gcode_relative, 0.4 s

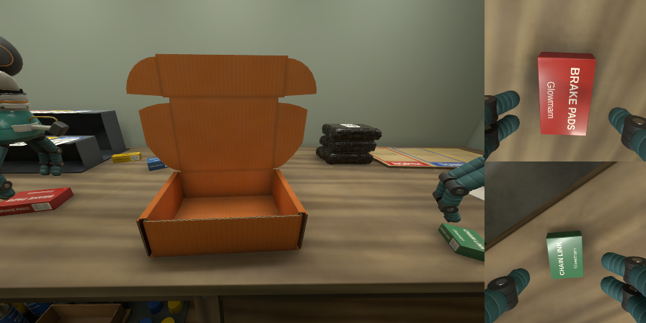R 374 -378 887, 12 -7 -99, 53 85 0, 62, tips 0 -40 146, 12 39 147, -12 39 147. L 525 439 886, -2 15 -99, -99 -16 0, 77, tips 0 47 145, 12 -47 146, -12 -48 146. Base. Head -2 23. Camera 200 -4 1054, 92 -4 -38, -4 -100 0

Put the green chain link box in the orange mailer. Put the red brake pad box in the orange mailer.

T1 G91 G1 X5.6 Y-2.9 Z-36.6 A0.1 B0.1 C0.7 S46.3
T1 M100 (thumb) 0.0 6.1 0.0
T1 M100 (index) 0.0 -5.9 0.0
T1 M100 (middle) 0.0 -5.9 0.0
T2 G91 G1 X-0.8 Y8.7 Z-37.8 A-0.1 B0.1 C0.0 S67.4
T2 M100 (thumb) 0.0 -1.3 0.1
T2 M100 (index) 0.0 5.7 0.0
T2 M100 (middle) 0.0 6.0 -0.2
